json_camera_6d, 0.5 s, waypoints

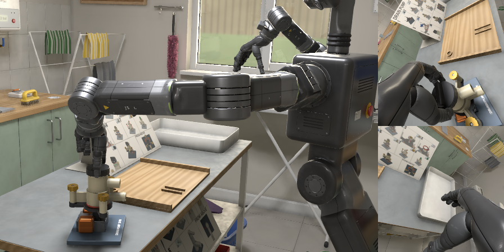R 230 -215 1675, -4 97 23, -79 -17 59, 96, tips 15 -12 123, 21 106 124, 4 106 125, -13 107 122, -28 104 102. L -228 104 1093, -4 97 23, 15 23 -96, 51, tips 15 -13 124, 24 -78 126, 6 -79 125, -10 -43 56, -22 -42 51. Base. Camera 539, 4 -97 -23
{"right": {"position": [0.230, -0.215, 1.675], "rotation": [-0.613, 0.160, -0.774, -0.789, -0.171, 0.589], "gripper": 0.096, "thumb": [0.015, -0.012, 0.123], "index": [0.021, 0.106, 0.124], "middle": [0.004, 0.106, 0.125], "ring": [-0.013, 0.107, 0.122], "little": [-0.028, 0.104, 0.102]}, "left": {"position": [-0.228, 0.104, 1.093], "rotation": [0.988, 0.007, 0.155, 0.149, 0.234, -0.961], "gripper": 0.051, "thumb": [0.015, -0.013, 0.124], "index": [0.024, -0.078, 0.126], "middle": [0.006, -0.079, 0.125], "ring": [-0.010, -0.043, 0.056], "little": [-0.022, -0.042, 0.051]}, "base": [0.000, 0.000, 0.000]}

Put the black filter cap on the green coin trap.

{"right": {"position": [0.229, -0.215, 1.676], "rotation": [-0.613, 0.160, -0.774, -0.790, -0.170, 0.590], "gripper": 0.096, "thumb": [0.015, -0.012, 0.123], "index": [0.021, 0.106, 0.124], "middle": [0.004, 0.106, 0.125], "ring": [-0.013, 0.107, 0.122], "little": [-0.028, 0.104, 0.102]}, "left": {"position": [-0.227, 0.104, 1.094], "rotation": [0.990, 0.065, -0.121, -0.133, 0.224, -0.966], "gripper": 0.036, "thumb": [0.017, -0.029, 0.122], "index": [0.022, -0.070, 0.125], "middle": [0.006, -0.071, 0.123], "ring": [-0.010, -0.043, 0.055], "little": [-0.021, -0.041, 0.051]}, "base": [0.000, 0.000, 0.000]}
